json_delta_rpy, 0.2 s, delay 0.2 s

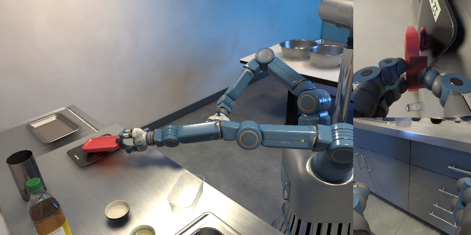R 498 -65 -4, 29 92 -26, 95 -31 0, 110, tips 0 -67 116, 15 66 117, -15 66 117. L 886 103 71, 99 -4 -12, -12 -2 -99, 11, tips 0 18 115, 16 -15 117, -15 -17 117. Camera 477 1164 751, 14 -87 -47, -99 -10 -10

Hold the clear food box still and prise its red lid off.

{"left": {"position": {"x": 0.6, "y": 9.1, "z": -1.1}, "rotation": {"roll": -0.4, "pitch": 0.1, "yaw": 0.4}, "grip": 0.00}}
